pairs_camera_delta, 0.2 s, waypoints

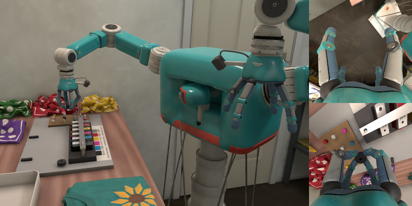R -371 13 1176, -3 95 31, -82 16 -55, 21, tips 0 -16 122, 17 0 123, 0 18 122, -17 0 122. L 210 27 558, -3 96 29, -64 -24 73, 126, tips 0 73 123, 73 0 123, 0 -73 123, -73 0 123. Base. Camera 488, 3 -95 -30

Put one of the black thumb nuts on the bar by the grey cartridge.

R: position x=+33 y=+7 z=-12 rotation rx=+0.4 ry=-16.1 rz=-5.9 grip=-15 thumb thumb_x=+0 thumb_y=+13 thumb_z=-7 index index_x=-20 index_y=+0 index_z=-11 middle middle_x=+0 middle_y=-19 middle_z=-11 ring ring_x=+19 ring_y=+0 ring_z=-11 | L: position x=+0 y=+0 z=+0
